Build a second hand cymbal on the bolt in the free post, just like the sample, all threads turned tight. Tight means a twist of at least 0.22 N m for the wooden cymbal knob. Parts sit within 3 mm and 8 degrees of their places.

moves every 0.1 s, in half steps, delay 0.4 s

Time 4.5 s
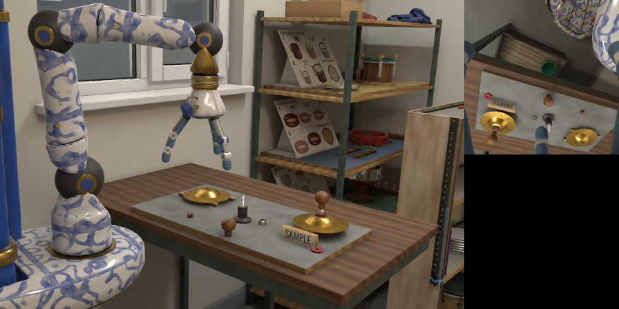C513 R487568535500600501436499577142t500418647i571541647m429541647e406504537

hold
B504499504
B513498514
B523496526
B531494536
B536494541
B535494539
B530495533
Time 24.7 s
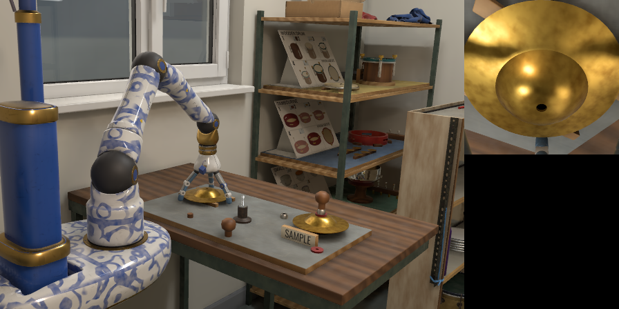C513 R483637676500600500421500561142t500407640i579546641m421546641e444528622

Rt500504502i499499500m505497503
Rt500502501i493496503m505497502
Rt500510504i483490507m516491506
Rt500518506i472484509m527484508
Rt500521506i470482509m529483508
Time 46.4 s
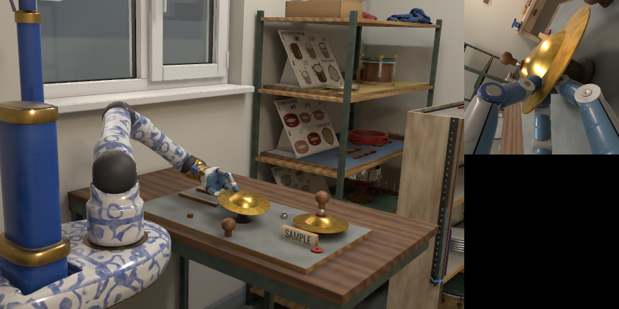C513 R506621640563513424492599510000t500492646i505504645m495504645e417566644

hold
R496500502
R496500502
R496498502
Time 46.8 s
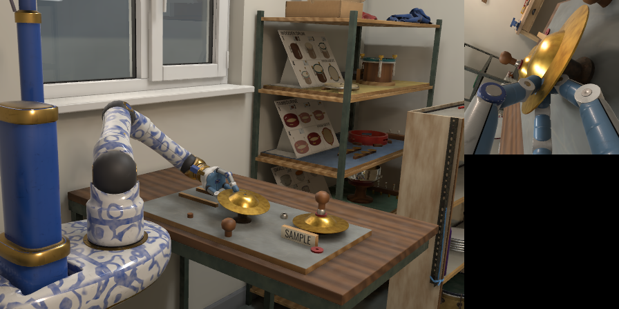C513 R506621640563514424491599511000t500492646i505504645m495504645e417565643

R496498502
R496500502
R496500502
hold
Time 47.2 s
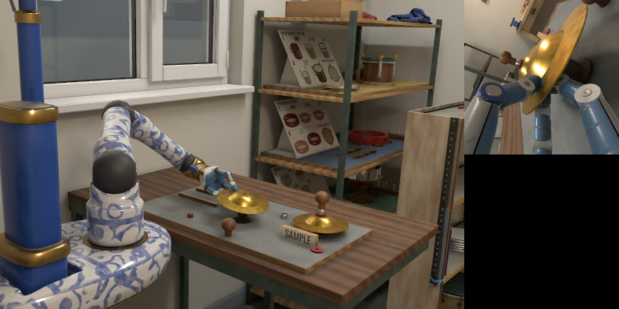C513 R505621640563514424491599511000t500492646i505504645m496504645e417565643

R496498502
hold
R496500502
R496498502
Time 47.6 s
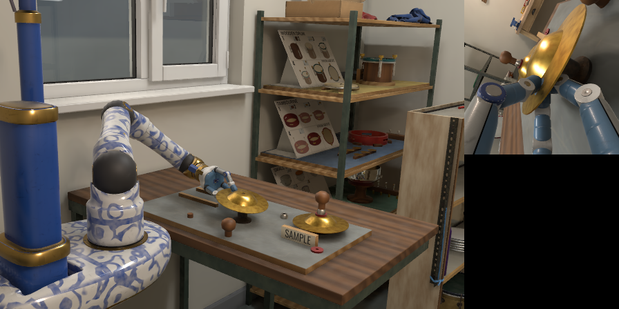C513 R504621641563514424491599511000t500492646i505504645m496504645e417565643

hold
R497498501
R495498502
R500498500
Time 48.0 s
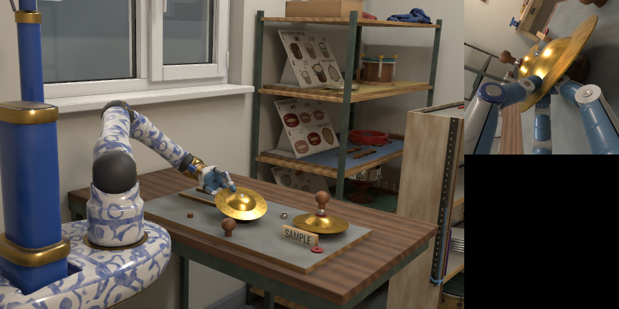C513 R504621641563514424491599511000t500492646i504505645m495504645e416565643

hold
R500498500
hold
hold
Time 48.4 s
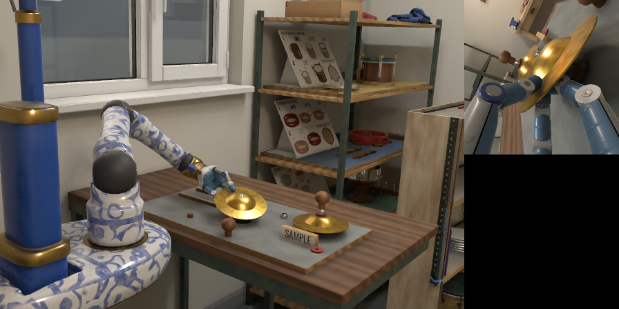C513 R503621641563515424491599511000t500492646i504505645m495504645e416565643

hold
R499498497
R500498496498500499500
R502502497
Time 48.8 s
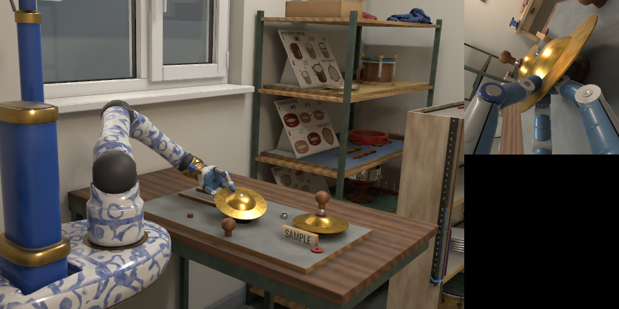C513 R503621641563515424491599511000t500492646i504505645m495504645e416565643

R501506498
R500508500
R500508500
R500508500498500499500
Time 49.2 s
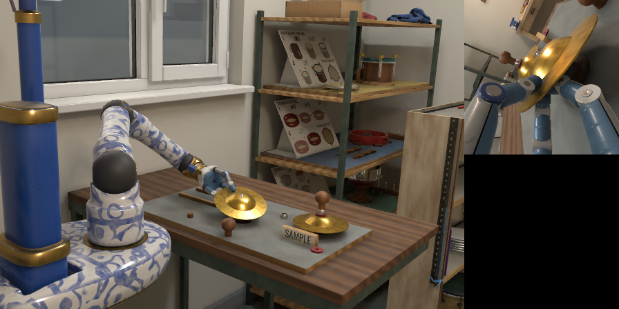C513 R503621641563514424491599511000t500492646i504505645m495504645e416565643

R500508500
hold
hold
hold
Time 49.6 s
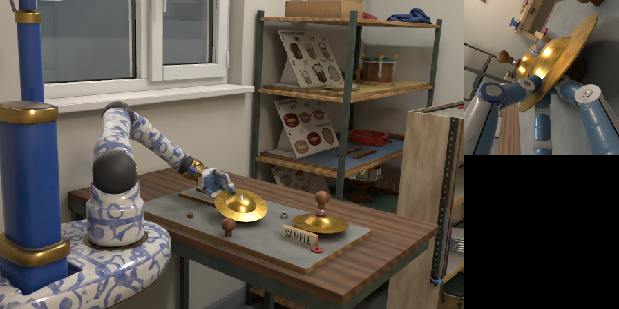C513 R504623641563514424491599511000t500492646i504505645m495504645e417566644

R499502497503500502500t500524483i473482475m528483475
R498508495507500504500t500521487i477484481m523485481
R499510497508500507500t500518489i480486484m520487484
R500510500508500507500t500516490i483488486m518488486
R500508500508500507500t500515491i484489488m516489488
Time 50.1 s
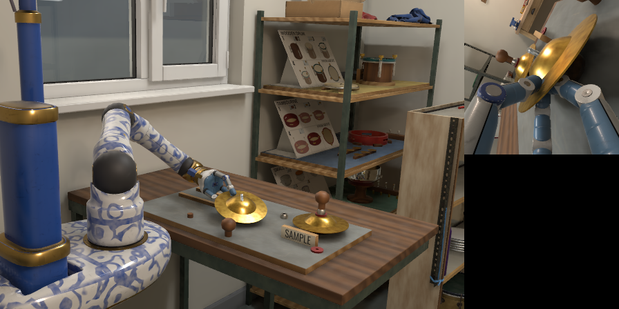C513 R504624641563514424491599511000t500492646i504505645m495504645e417567644

R501510498508500507500t500514492i485490489m515490489
R501510498508500507500t500513492i486491490m514491490
R501510498509500508500t500513493i487491491m514491491
R501510498509500508500t500512493m513491491
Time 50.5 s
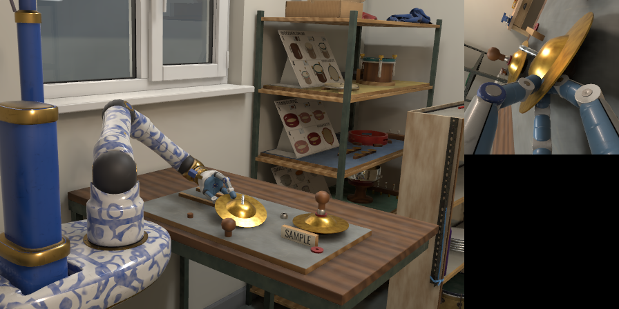C513 R504626640562521425487598516000t500492646i505504645m495504645e417564643

R501512498509500508500t500512494i487492491
R502510497509500508500
R502510497508500507500i488491491m512491491
R501506498505500503500
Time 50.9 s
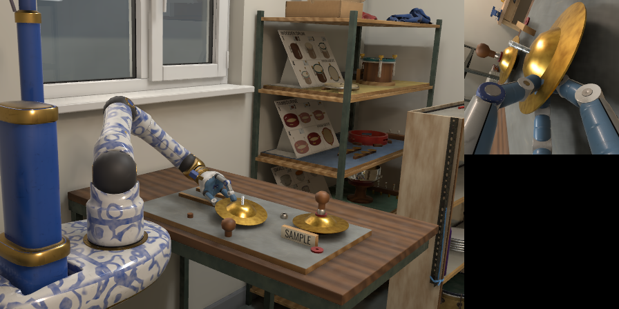C513 R504629640561529426482596522000t500491646i505504646m495504646e418561642

R500502500503500502500i488491492
Rt500512494
hold
Rt500509496i491493494m509493494
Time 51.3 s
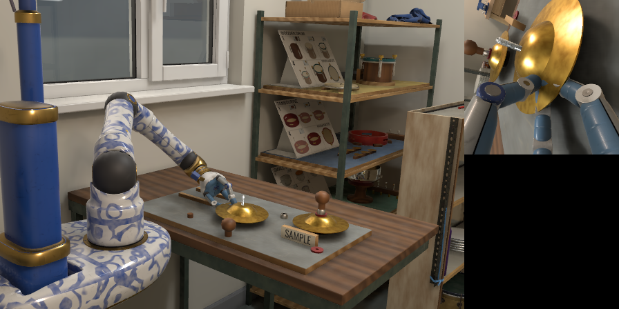C513 R504631640560536428477593528000t500491646i506505646m495505646e420558642

Rt500503499i497498498m503497498
Rt500499500i501500500m499500500
Rt500499500i501500500m499500500
Rt500499499i501500499m499500499
Rt500498499i502500499m498501499
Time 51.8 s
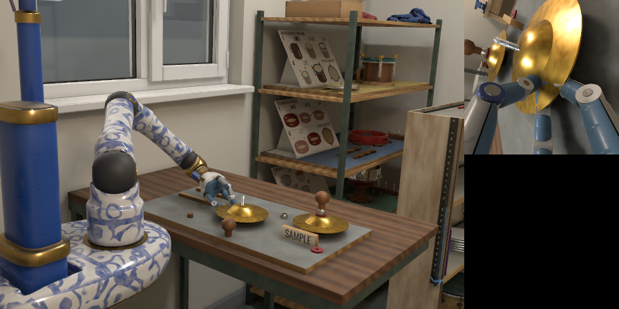C513 R504631639560537429477593529000t500491647i506505646m495505646e420558641

Rt500495500i505502500m494502500
Rt500490500i510504500m489504500
Rt500493500i511504500m491503500
Ri510503500m495502500
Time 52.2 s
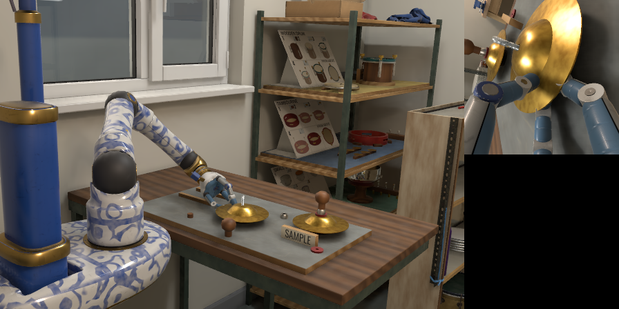C513 R504632640559538429476593529006t500488647i508507646m493507646e420558641

R500500500i503501501
R493502508i499500501
R486504517
R482504524i498499500
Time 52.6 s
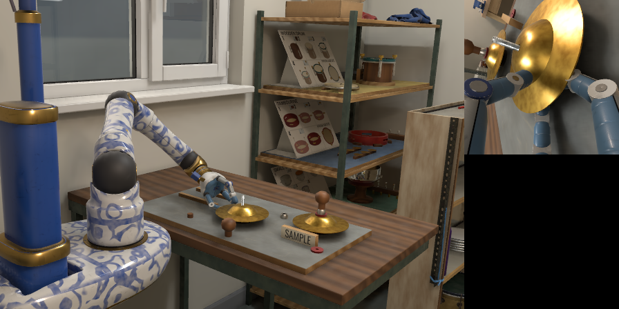C513 R504632639559538429476593529024t500480647i517510646m484510646e420558641

R479502525
R479500525
R483500522
R490500513
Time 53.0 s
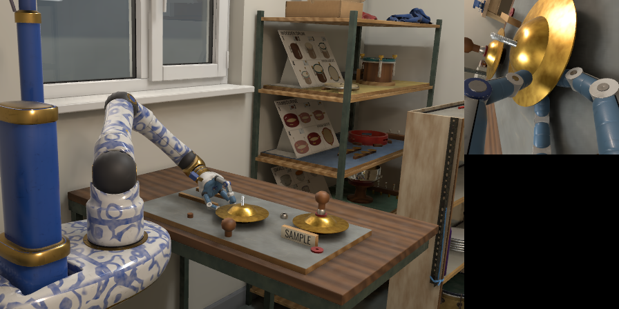C513 R502632642559538429476593529025t500480646i518511647m483510646e420558642

hold
hold
R502482497508494507500t500497500i503501500m497501501
R505466491515486513500t500491500i508504500m492504501e484430468
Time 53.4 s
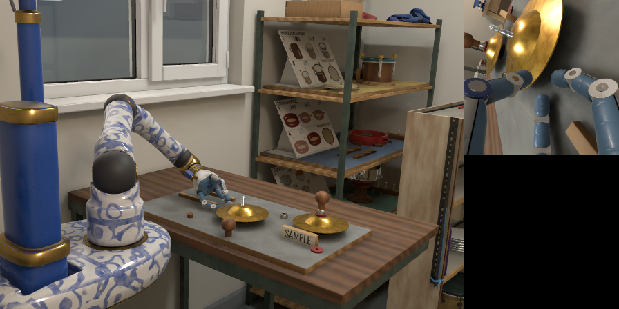C513 R498632647559538429476593529025t500480646i517510647m483510646e419560642

R507462483522476522500t500488500i511506500m489506500
R512464479527470529500m491505500
R514466476529470535500
R516468472528470536500
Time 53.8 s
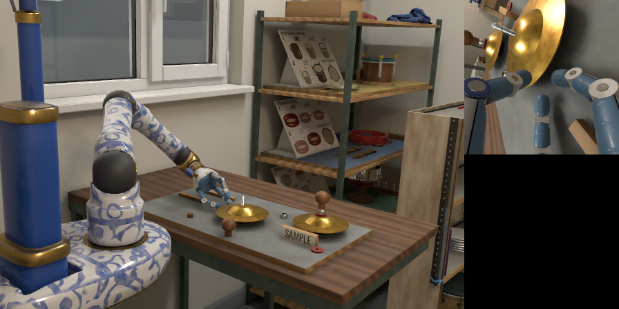C513 R498630647560542432472591532027t500478646i519511647m482511646e418557641

R518470471525468537500
R519474470522468538500
R519476470519470540500
R521474471518468542500
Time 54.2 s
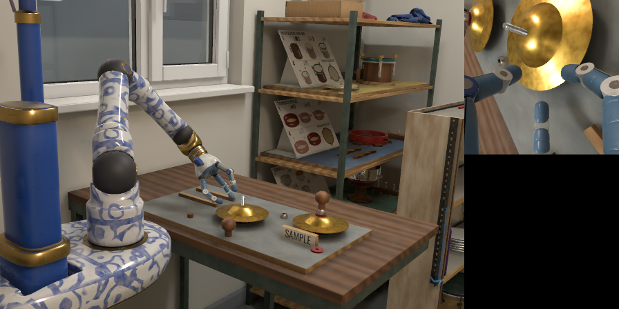C513 R501623643560568457445574539049t500467646i528516647m472516647e419533627

R522476469515468543500
R522476469512470544500
R524478470509470544500
R526480471508470543500
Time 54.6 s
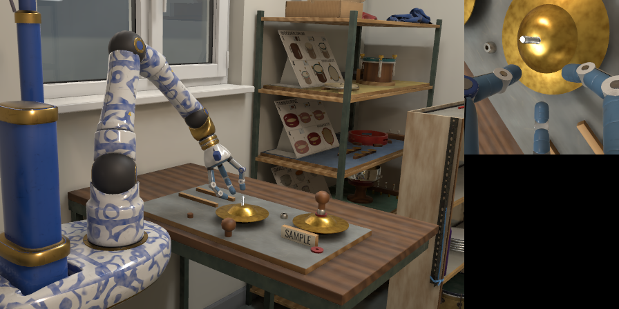C513 R504619637544588482418547533050t500467646i529516647m472516647e432514605

R522480473507474536500
R518482476504482525500
R511490485501490514500
R505498496
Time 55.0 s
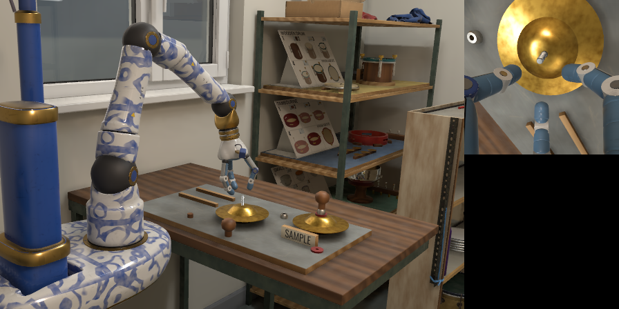C513 R509614631516599497402516514050t500467646i529516647m472516647e444508590

hold
hold
Rt500499500
Rt500493502i506504502m494504502
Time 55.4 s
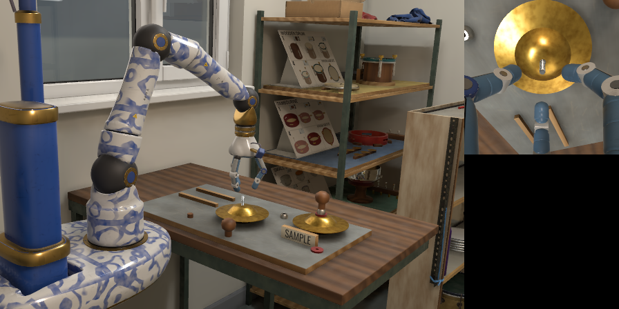C513 R512611627500600501400500503050t500467646i529516647m472516647e451509589

Rt500477505i520512504m480511504
Rt500463503i533519502m467519502
Rt500459498i535520498m465520498
Rt500474496i524514496m475514496
Rt500487496i512507496
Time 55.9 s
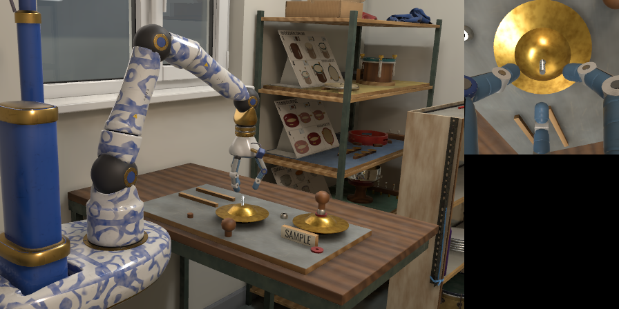C513 R512611627500600501400500503058t500463648i532518648m468518648e451509589

hold
hold
R508500491t500506500i498499500m502499500
R515502481500504500500t500513500i493496500m507496500
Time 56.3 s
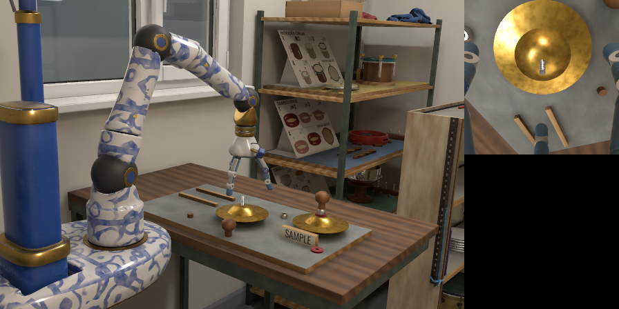C513 R512611627500600500400500503142t500420648i568540648m431539648e451509589

R522504473500508500500t500512500i490494500m510495500
R528504470498514499500t500509499i491495499m509495499
R536506461498526499500t500506499i491495499m508495499
R542508455500534500500t500505500i490494500m509495500
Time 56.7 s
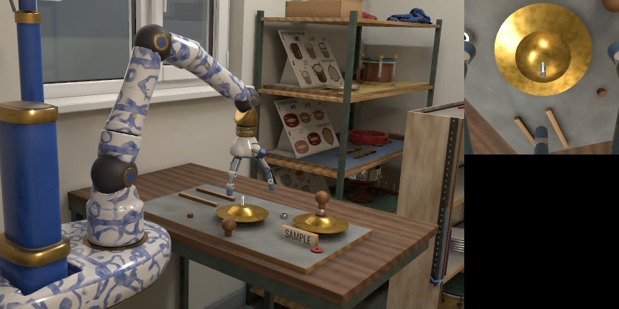C513 R513611626500600500400500503142t500421647i569540647m431540647e451509589

R545508449500538500500t500505500i489494500m510494500e520508509
R546508448500540500500t500505500i489494500m510494500e521510512
R546508448499540497500t500507500i489494500m510495500
R546508448499542497500t500508500i489494500m510494500
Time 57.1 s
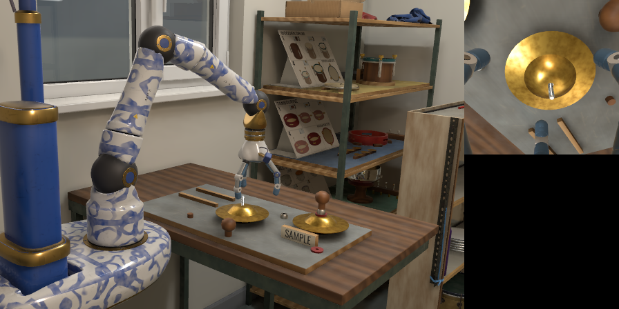C513 R520612618500600500402500518116t500434646i557533646m443533647e454510589

R546508448500540500500t500508500i489494496m510494498
R546508448500540500500t500508500i490494491m510494494
R545508449500540500500t500508500i490494487m510494489
R546508448498540499500t500509499i492495490m511494488
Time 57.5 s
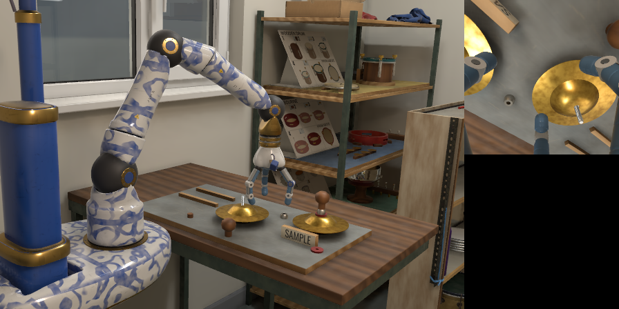C513 R530614607500600500412500547092t500441647i544525646m455526647e459512591

R547508449498540499500t500512493i496498494m504498494
R546508450501540498500t500512490i498498498m504498496
R546510448501542498500t500512488e539526504
R544510447498540499500t500508497i497498500m503498498
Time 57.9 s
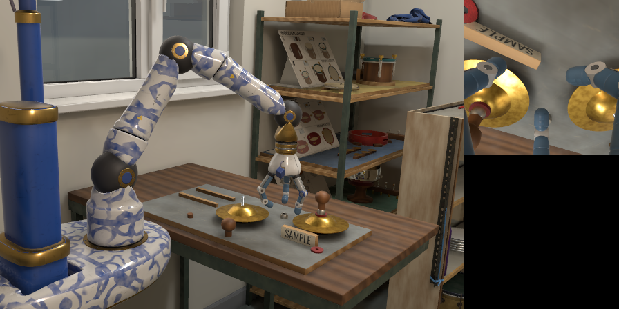C513 R539616597500600500428500569067t500450647i531518638m466519641e467516591

R544512451498538499500t500501503i494497498m506497497
R539512455501534498500t500497502i500500501m501500500
R533514461501524498500t500501495
R526516471498514499500t500502496i499500500m501499500
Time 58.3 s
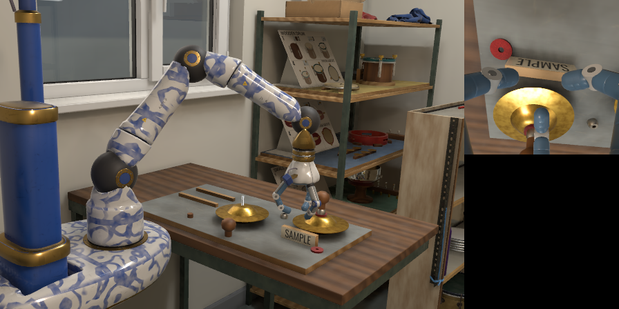C513 R549618586500600500453500588048t500466637i527515632m473516633e476521592

R518516480498508499500t500500497i501501500m498501500
R509514489t500501499
R503508495
R500504500t500502499
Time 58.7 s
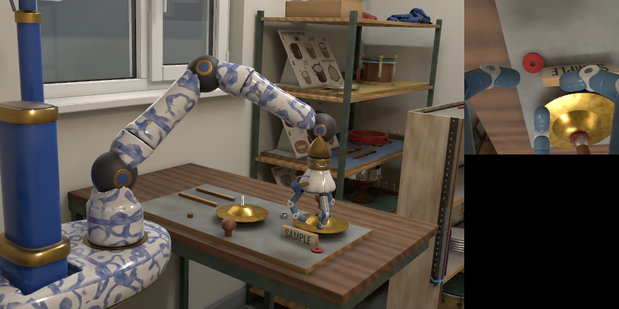C513 R559621575500600500477500597044t500468635i525514633m475515632e484527590

hold
hold
R502516505
R501536510
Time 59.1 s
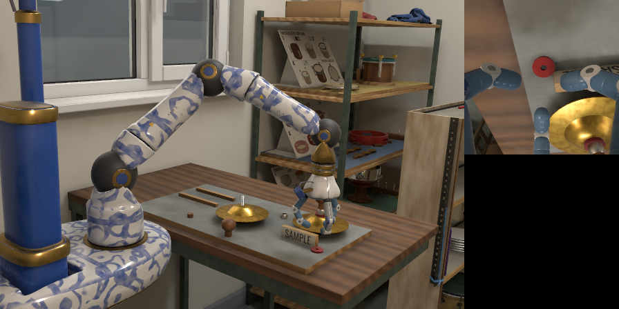C513 R560623573500600499479501598045t500469633i525515633m474515632e487530590

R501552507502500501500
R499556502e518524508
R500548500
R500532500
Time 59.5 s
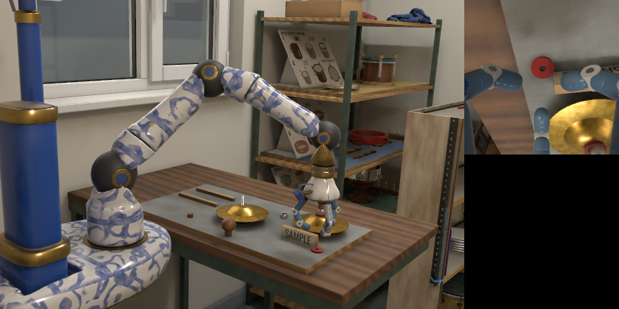C513 R561626574500600499479501598044t500470633i525515633m474515632e488530590

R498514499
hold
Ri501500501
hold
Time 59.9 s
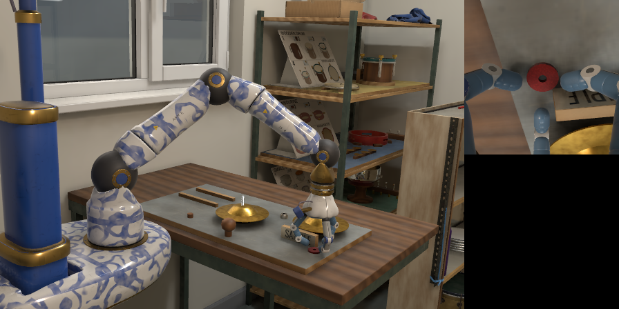C513 R561636575499600500479500598044t500470633i526515633m474515632e491535592

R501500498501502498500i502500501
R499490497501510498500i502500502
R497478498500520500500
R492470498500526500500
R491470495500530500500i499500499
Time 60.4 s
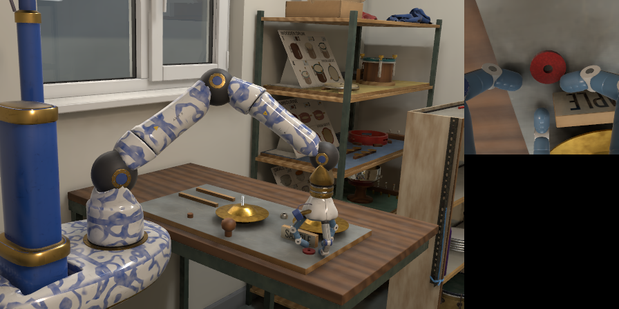C513 R560638575500600500479500598044t500470633i525515632m474515632e492536591

R490474494500530500500i499500499
R490474494500530500500
R488474493500530500500
R488474493499530502500
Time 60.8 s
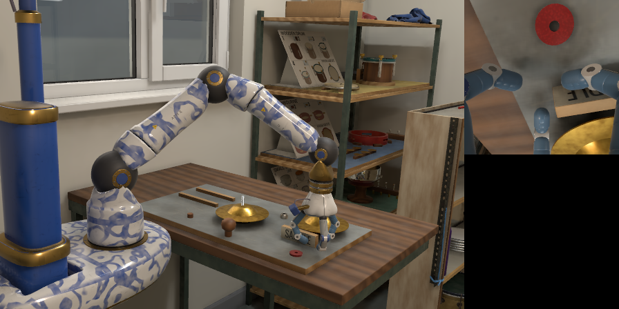C513 R560634574500600501492499600045t500470633i527515633m474515632e490534592

R486474492499526502500e485492510
R488478493500522500500
R493486496
hold
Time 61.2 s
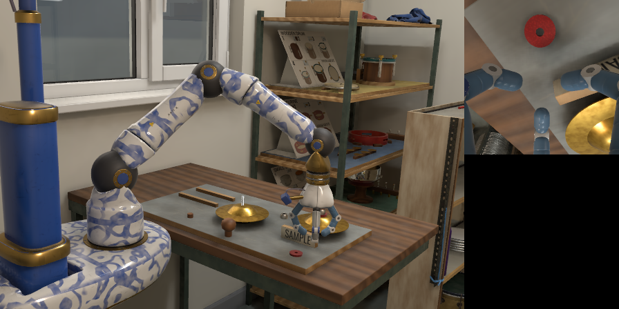C513 R557628573501600501515499599044t500470632i526515632m474515632e486530592

R500500500499500502500
hold
hold
R490508494
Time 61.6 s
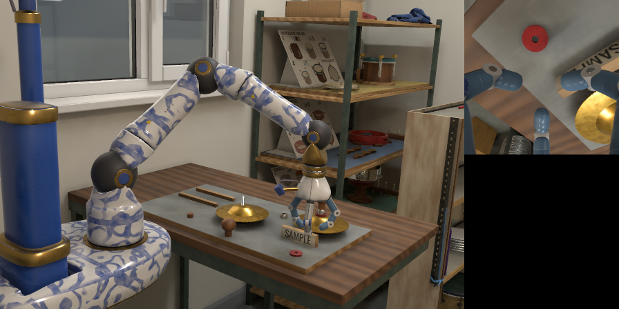C513 R555624571501600501531499595044t500470632i526515632m474515632e484529594

R478520490
R469534489
R466542488
R470544488
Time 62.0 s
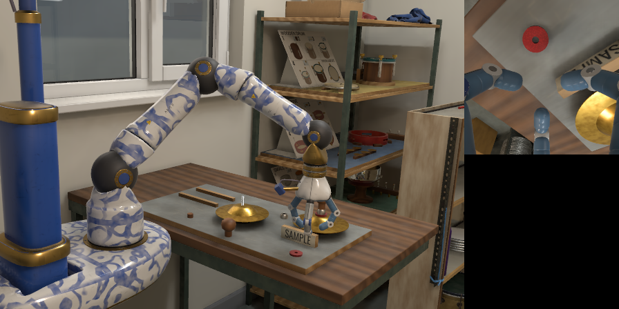C513 R555624571500600500531500595044t500470632i526515632m474515632e484529594

R480542491
R490532497
R497522501
R500510500
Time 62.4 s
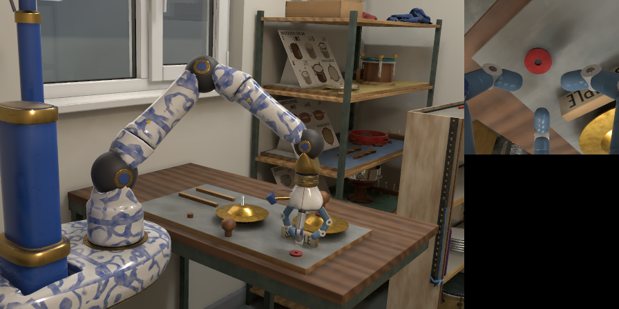C513 R549631569500600500531500595044t500470632i526515632m474515632e483528593

hold
R500500500
hold
hold
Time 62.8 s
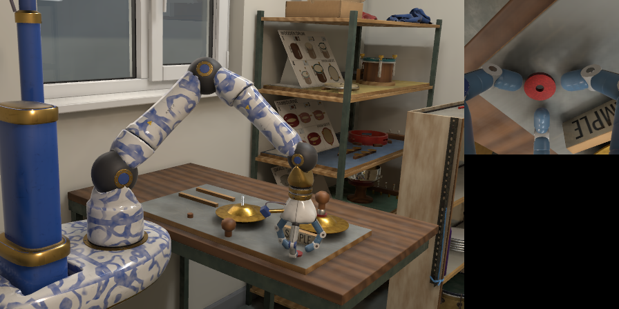C513 R546638568500600500531500595044t500470632i526515632m474515632e485529593

hold
R500502500t500504500i498499500m502499500
Rt500506500i496498500m504498500
Ri496498500
Rt500504500i496498500m504498500
Rt500503500i496498500m504497500
Ri496498500m504497500
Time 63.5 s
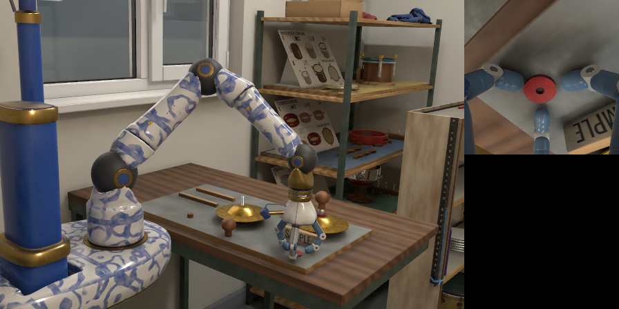C513 R546639568500600500531500595042t500472632i525514632m474515632e485529593

Rt500503500i496497500m504497500
Rt500498500i501500500m504498500
Rt500500499i498499499m502499499
Rt500502498i495497497m504498497
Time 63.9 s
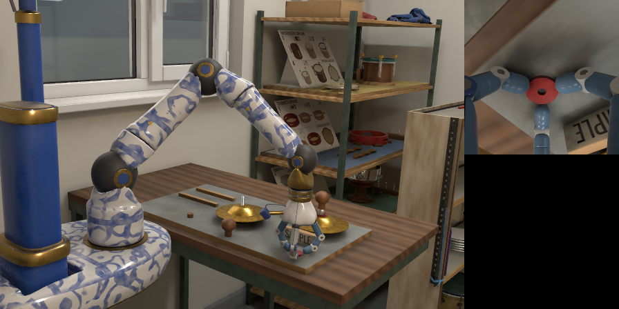C513 R546639568500600500531500595031t500477633i520512633m479512632e485529593

R498502499t500502499i496498498m502499498
hold
Rt500502500m503498499
Rt500502499i496497498
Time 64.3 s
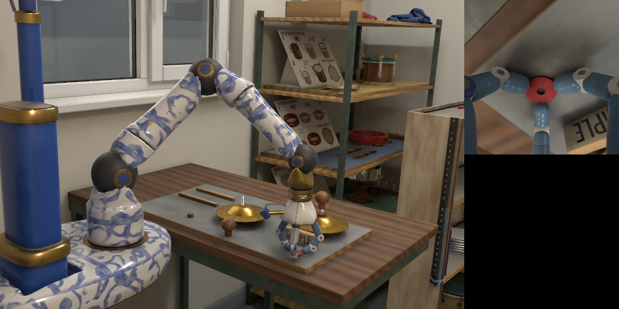C513 R546639568500600500531500595028t500477632i519511632m482511632e485529593

Rt500503499m504497498
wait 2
R500494500
R499488502
R498484503
R495484509500498500500
R489480519500492500500
R482474531500488500500
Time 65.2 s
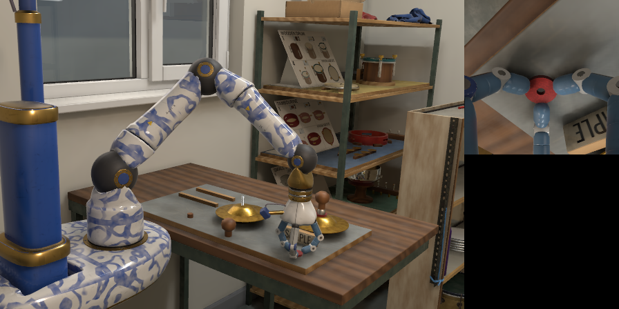C513 R546638568500600500531500595027t500478632i518511632m482510632e485529593

R471468551500480500500
R462466568500472500500
R456470578500466500500
R452472581501464503500e445474512
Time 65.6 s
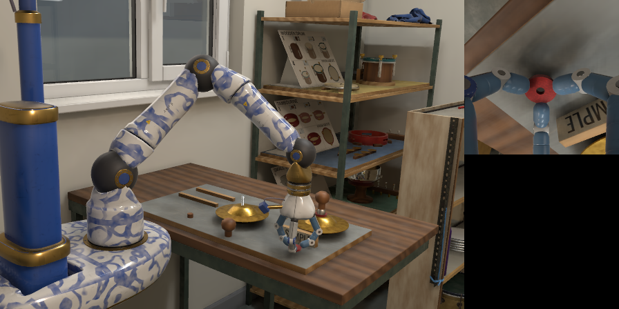C513 R545635570500600500528500596027t500478632i518511632m482510632e482527593

R452472585501464503500
R452472585499466502500
R453474584500466500500
R452474585502464501500
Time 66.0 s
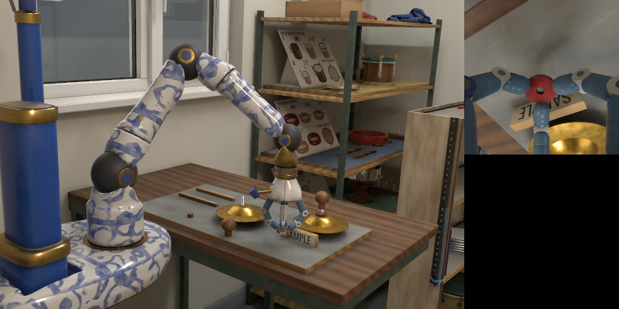C513 R537628584501600500509500600027t500478632i518511632m482510632e470520595

R452474585501464503500
R453476584499466502500
R458480575500472500500e469494506
R464486564502478501500e476498510
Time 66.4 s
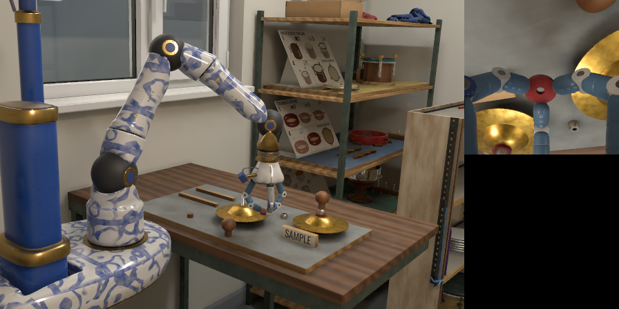C513 R526622602501600500482500598027t500478632i518511632m482510632e458514596

R474496545502488501500t500503498m504499499
R484504528
R493504512
hold
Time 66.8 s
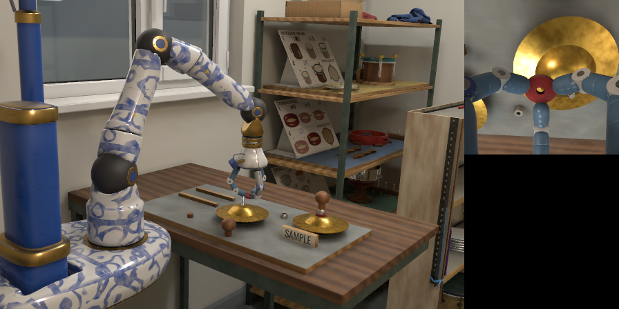C513 R516617620500600500458500591027t500478632i518511632m482510632e450512596

hold
R500500500500498500500
hold
hold
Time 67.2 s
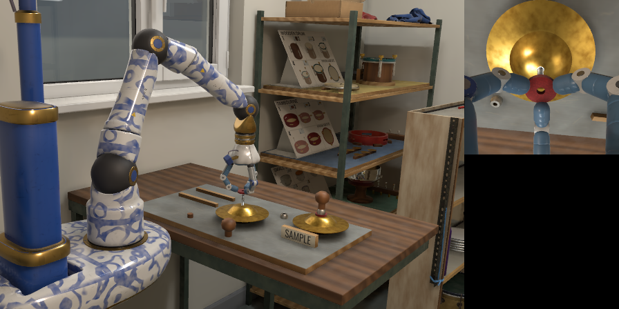C513 R512617627500600500453500588027t500478632i519511632m482511632e448512598

R501504498
R502508497
R504510498
R501510498
